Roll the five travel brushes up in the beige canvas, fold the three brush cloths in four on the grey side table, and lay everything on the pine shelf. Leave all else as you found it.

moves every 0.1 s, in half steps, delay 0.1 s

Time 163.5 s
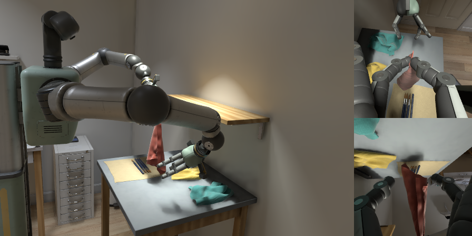C513 R511603489460571558417500444060t500460645i523599633m500538647r477598633e482526398 L482554526538565434413500451000t500504644i523413641m500491648r477412641e396501624

hold
hold
hold
hold
hold
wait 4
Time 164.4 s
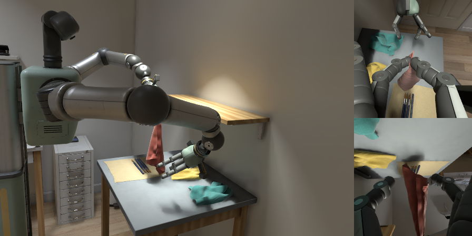C513 R511603489460571558417500444060t500460645i523599633m500538647r477598633e482526398 L482554526538565434413500451000t500504644i523413641m500491648r477412641e396501624

hold
hold
hold
hold
hold
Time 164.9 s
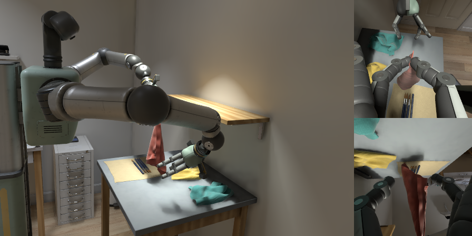C513 R511603489460571558417500444060t500460645i523599633m500538647r477598633e482526398 L482554526538565434413500451000t500504644i523413641m500491648r477412641e396501624

R496498502
R490498508502500501500t500504500m500496500
R484496513503498502500t500507500m500493500
R476496518505498503500t500510500m500489500
R472494525507496504500t500512500m500488500
R471494526507496504500t500502500i500504497m500497500
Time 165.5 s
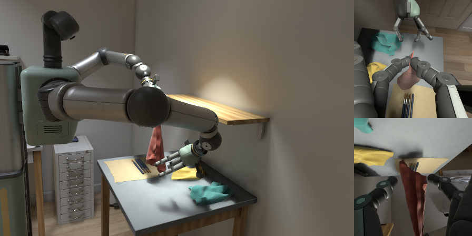C513 R507602492458569560418500443047t500466645i523599633m500531647r477598633e482527397 L482554526538565434413500451000t500504644i523413641m500491648r477412641e396501624

R471494526505496503500t500506498i500502498m500492498r500503498
R472496525505496503500t500502500i500503497m500498500r500505496e505500511
R471494526507496504500t500505500i500502498m500497500
R471494526507496504500t500501501m500501501
R469494525507496504500t500503499i500500501m500495499r500501499
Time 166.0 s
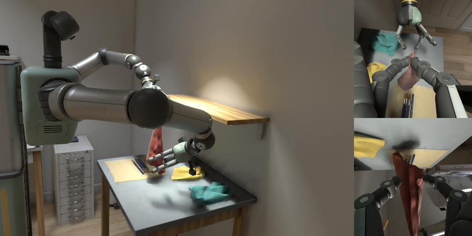C513 R500601499453564561420500439034t500473645i523602630m500524646r477601630e483528398 L482554526538565434413500451000t500504644i523413641m500491648r477412641e396501624

R472494525507496504500t500501500i500501499m500499500r500501499
R472494525507496504500t500502499i500499500m500498499
R473496523505496503500t500505499i500498502m500494499r500499500
R477496521505498503500t500500501i500502498m500500501r500502498
R483496515503498502500t500503500i500502498m500496500r500501499
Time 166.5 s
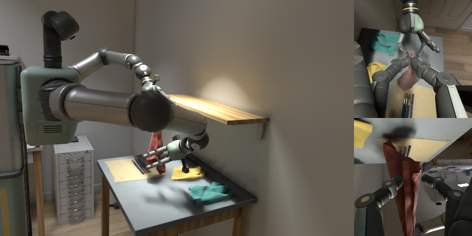C513 R493600505449559562423500437029t500475644i523599632m500521646r477600631e484530400 L482554526538565434413500451000t500504644i523413641m500491648r477412641e396501624

R486498510t500499501i500504496m500504501r500504496
R491498506
R493498503502500501500i500503498
Rr500502498
Ri500504496
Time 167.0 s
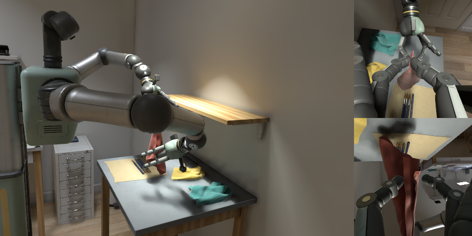C513 R490600507447557563423500436029t500475645i523600632m500523646r477599633e485531400 L482554526538565434413500451000t500504644i523413641m500491648r477412641e396501624

Ri500502498
R495498504r500502498
R490500508
R485502512
R483502515
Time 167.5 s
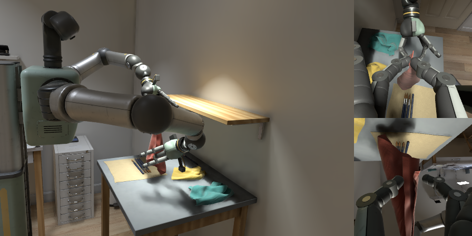C513 R489600508447557563423500436030t500475645i523602629m500523646r477596635e485532400 L482554526538565434413500451000t500504644i523413641m500491648r477412641e396501624

R481500514
R481502514
R481502514499500497500
R481502514
R484502513
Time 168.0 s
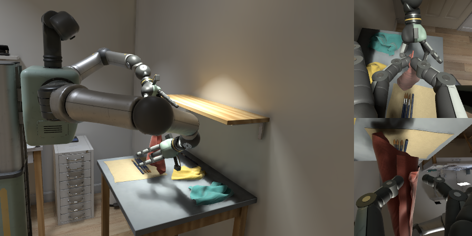C513 R485601512448557563423501436030t500475645i523602629m500523646r477596635e485533401 L482554526538565434413500451000t500504644i523413641m500491648r477412641e396501624

R485500512
R489500510
R491500506r500504497
hold
R496498502
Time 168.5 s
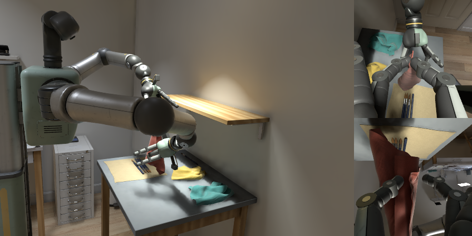C513 R482601515448558563423501436030t500475645i523602629m500523646r477597634e486534402 L482554526538565434413500451000t500504644i523413641m500491648r477412641e396501624

Rr500504496
Rr500504496
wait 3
Rt500502500m500499500
Rt500505500m500495500
hold
Rt500505500m500495500
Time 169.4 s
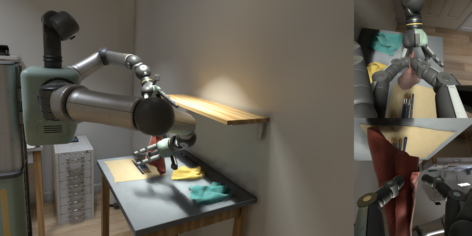C513 R482601515448557563423501436026t500478645i523602629m500521647r477599633e486534403 L482554526538565434413500451000t500504644i523413641m500491648r477412641e396501624

Rt500505500m500495500
Rt500505500m500495500
Rt500505500m500495500
Rt500505500m500495500
Rt500505500m500495500
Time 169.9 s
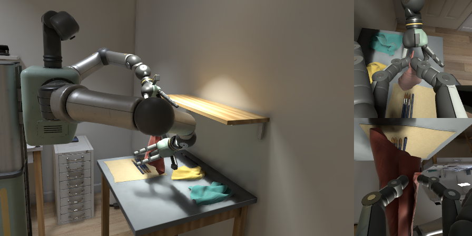C513 R482601515448557563423501436012t500484645i523602629m500514647r477599633e486534403 L482554526538565434413500451000t500504644i523413641m500491648r477412641e396501624

Rt500505500m500495500
Rt500505500m500495500
Rt500505500m500495500
Rt500505500m500495500
Rt500506500m500494500
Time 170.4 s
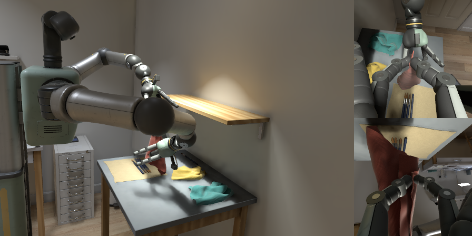C513 R482601515448557563423501436000t500490646i523602629m500508647r477599633e486534403 L482554526538565434413500451000t500504644i523413641m500491648r477412641e396501624

Rt500506499m500493499
Rt500503498m500496498
Rt500514493i500497502m500481490r500502498
Rt500523487i500494505m500468480r500499500
Rt500529482i500494505m500459471r500496503
Rt500529483i500494505r500495504
Ri500494505r500496503
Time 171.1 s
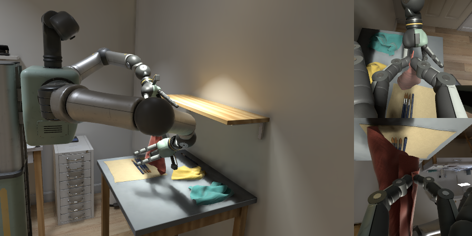C513 R482601515448557563423501436000t500491646i523598633m500508648r477595636e486534403 L482554526538565434413500451000t500504644i523413641m500491648r477412641e396501624

Ri500493505r500498502
Ri500493504r500498501
Ri500493504r500498501
Ri500493504
Ri500493504
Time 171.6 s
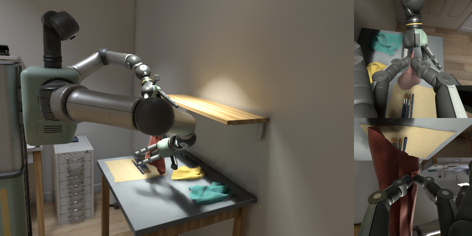C513 R482601515448557563423501436000t500491646i523588640m500508648r477587641e486534403 L482554526538565434413500451000t500504644i523413641m500491648r477412641e396501624

Ri500493504r500503498
Ri500493503
hold
hold
R501496496498502499500 L498500499502494501500
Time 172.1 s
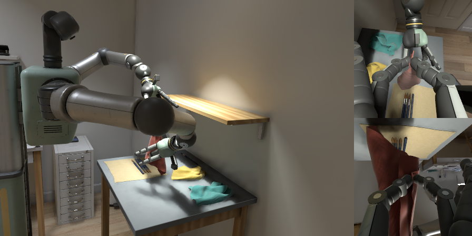C513 R482601515448557563423501436000t500491646i523579645m500508648r477585642e486534403 L482554526538565434413500451000t500504644i523413641m500491648r477412641e396501624

R505496489497502498500 L498500499503486502500
R508494484497504498500 L498500496505478503500
R510492481496504495500 L499500494505472503500
R512490479494504494500e493482493 L499500494507468504500
R513492480494504494500 L501500496507468504500
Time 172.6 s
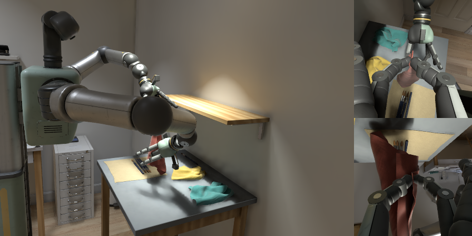C513 R484601512451560563422501438000t500491646i523578645m500508648r477585642e485532400 L482554526546568442421500438000t500504644i523413641m500491648r477412641e397497622

R512492482494504494500 L501502496507470504500
R510490481494504494500 L502504494506470506500
R510490481494506494500 L502502494504470505500e521464461
R510490481494506494500 L501502496504470505500
R512490482494504494500 L501502496504470505500
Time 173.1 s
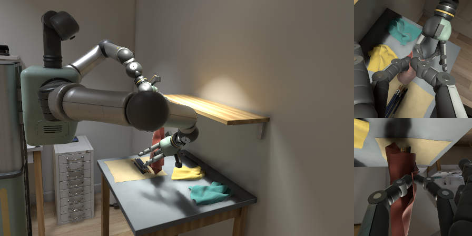C513 R488599506457566562419502441000t500491646i523578645m500507648r477586642e482529396 L484556525556573461443500418000t500504644i523413641m500491648r477412641e401488614

R511490483494504494500 L502502494502472504500
R511488483494504494500 L502502494501472503500
R509488482494504494500 L501504496501472503500
R509488482494504491500 L501502496501472503500
R508490484494504491500 L501502496501474503500
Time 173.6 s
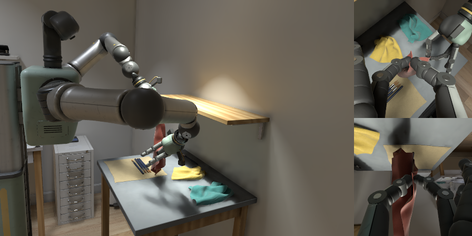C513 R492596501463571560417504445000t500491646i523578645m500507647r477586642e479527393 L485557523562576478467500406000t500504644i523413641m500491648r477412641e407481602

R508488484493504493500 L501504496499474502500e517478452
R511488483493504493500 L501504496499472502500
R509488482494504491500 L501504496499472502500
R508486484494504491500 L502504494496472502500
R508486484494504491500 L502504494496472502500
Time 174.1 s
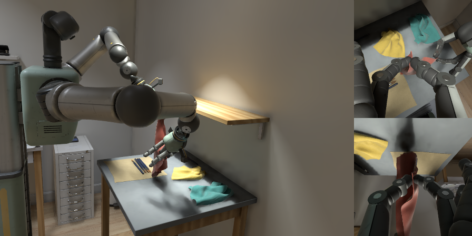C513 R496594496471577557415507448000t500491646i523578645m500507647r477586642e477525390 L486558522564577494492499400000t500504644i523413641m500491648r477412641e412475589

R510486485494502491500 L502504497498472503500
R508484484492502490500 L502504497496470502500
R508484484492504490500 L502504494496468502500
R507484486492504490500 L502506494495470504500
R508484484492504490500 L503504492495470504500
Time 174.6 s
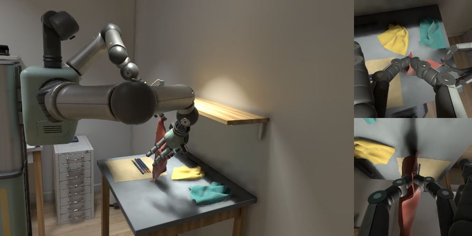C513 R499590491480582553414511450000t500491646i523578645m500507647r477586642e475523388 L487560521561579509520496402000t500504644i523413641m500492648r477412641e417473576

R509484487492504490500 L503504495493470503500e514500454
R507484486492504490500 L503506495493468503500e505492448
R507484486492504490500m500460472 L503504495493470503500e501490448
R507484486492504490500 L502504494493470503500
R507484486492504490500 L501504496493470503500e504498457
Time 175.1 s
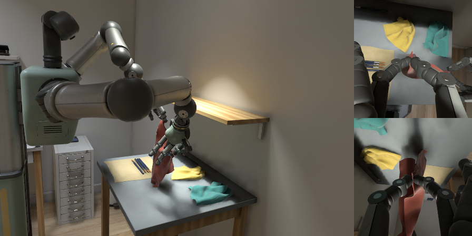C513 R502587487490587548414516452000t500491646i523578645m500507647r477586642e473521387 L489562519554581521547491412000t500504644i523413641m500492648r477412641e419471564

R507484486494504491500 L502506497492472502500e497494457
R507484486494504491500 L503504495492472502500
R506484487494502491500e496484499 L502504497492474502500
R505484489492502490500e497484501 L502504497490474501500
R505484489492504490500 L502504497490476501500
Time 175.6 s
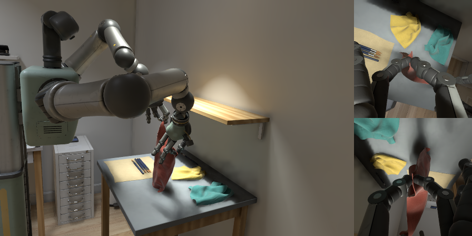C513 R505583482499590543414521454000t500491646i523578645m500507647r477586642e472518386 L490563518545584529569487429000t500504644i523413641m500492648r477412641e421472554

R506486487494504491500 L502506497489476502500
R506486487496504492500 L502506497488476500500
R506484487494504491500 L502504494487476498500
R505484489494504491500 L501504496487476498500e503502492
R504484491494504491500 L501504498487476498500e496496488
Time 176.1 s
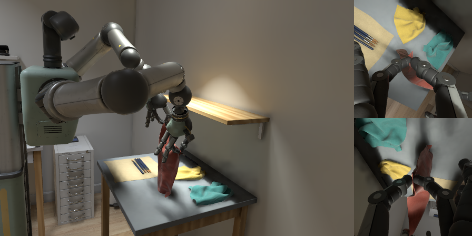C513 R507580479507592538414525456000t500491646i523578645m500507647r477586642e471517386 L491565517539587529582481447000t500504644i523413641m500492648r477412641e424475553

R505484489494506491500 L502504497485476497500
R505484489496506492500 L502504497482476498500
R505486489496504492500 L502504497482476498500
R504486491494504491500 L501504498482476495500
R504484491494504491500e496484502 L499504497482476495500
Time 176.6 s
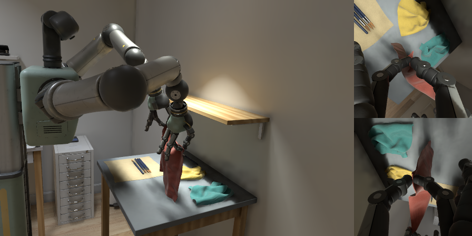C513 R510576475517593532414530458000t500491646i523578645m500507647r477586642e470515385 L492567515534591524592473473000t500504644i523413641m500492648r477412641e425476554

R504484491496504492500e493480503 L499506497481476497500
R504484491496506492500e494482501 L501504496479476496500
R504486491494506494500e497486501 L501504496478476493500
R504486491494504494500e496484502 L499506497478476493500
R503486492496504492500e496486502 L498506499480478494500
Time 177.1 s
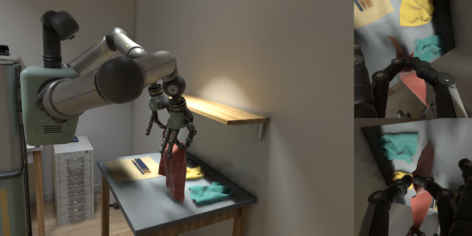C513 R512572472525593527414534461000t500491646i523578645m500507647r477586642e468511385 L493569514533593515594466500000t500504644i523413641m500492648r477412641e428479561

R502488494496504492500e496486502 L499502497483482493500
R501490496 L499502497486486496500
R499492497498502496500 L498500499491490496500
R499494497 L497500501495494497500
L497500501
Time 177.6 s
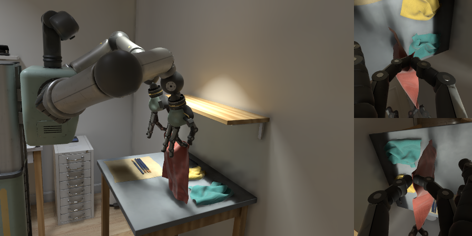C513 R513570470530592523415537462000t500491646i523578645m500507647r477586642e467508386 L494570513536593507591463520000t500504644i523413641m500492648r477412641e429482568

hold
hold
hold
L496498502
hold
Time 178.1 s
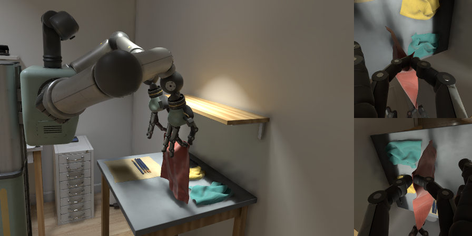C513 R513570470531592523415537462000t500491646i523578645m500507647r477586642e467508386 L494570513537593506590463521000t500504644i523413641m500492648r477412641e429482568

L496498502
L496498502
L496498502
hold
hold
hold
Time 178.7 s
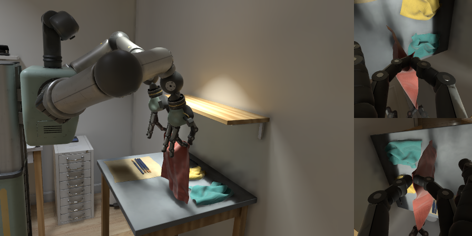C513 R513570470531592523415537462000t500491646i523578645m500507647r477586642e467508386 L494570513537593507591463521000t500504644i523413641m500492648r477412641e429482568

hold
hold
hold
R513498506 L512500508
R528500511 L526500515
R541504515 L538502518e508508491
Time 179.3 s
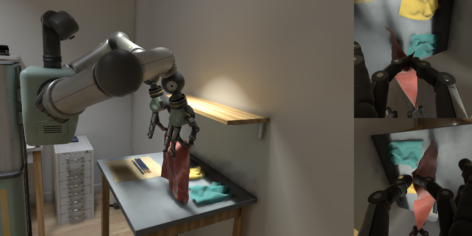C513 R514570470531592523415537462000t500491646i523578645m500507647r477587642e468508386 L495570513537593507590463521000t500504644i523413641m500492648r477412641e429483568

R545506515 L543506521500498500500
R537506513 L538506518
R529510510 L529508514
R519512508 L518512509
R508514503 L508514505
